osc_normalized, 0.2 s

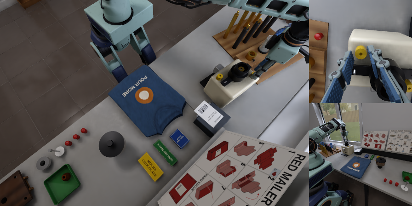R 675 243 190, 0 -1 -100, 22 -98 1, 32. Base. Camera 651 -308 759, -29 22 -93, 68 73 -4

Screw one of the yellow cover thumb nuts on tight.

[0.003, 0.002, -0.047, 0.000, 0.000, 0.000, 0.53, 0.000, 0.000, 0.000]
